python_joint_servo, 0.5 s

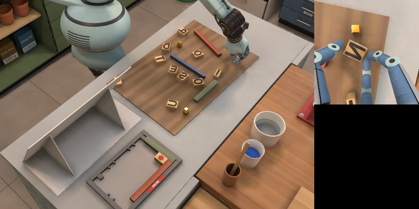R joints 103 67 54 33 57 12, -99 -713 42, 30 -21 -93, -66 -75 -4, 35, tips 0 -58 147, 9 5 147, -8 4 146. Torso joints 279. Base. Camera -1256 -798 1116, 57 23 -79, 38 -92 1
arm.servo_j([1.792, 1.164, 0.941, 0.583, 0.990, 0.205])
arm.gripper.move(0.035)
arm.move_thumb(0.000, -0.058, 0.147)
arm.move_index(0.009, 0.005, 0.147)
arm.move_middle(-0.008, 0.004, 0.146)
torso.move(0.279)
base.move(0.000, 0.000, 0.000)

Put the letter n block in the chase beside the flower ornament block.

arm.servo_j([1.790, 1.181, 0.943, 0.591, 0.971, 0.194])
arm.gripper.move(0.031)
arm.move_thumb(0.000, -0.047, 0.147)
arm.move_index(0.008, 0.005, 0.147)
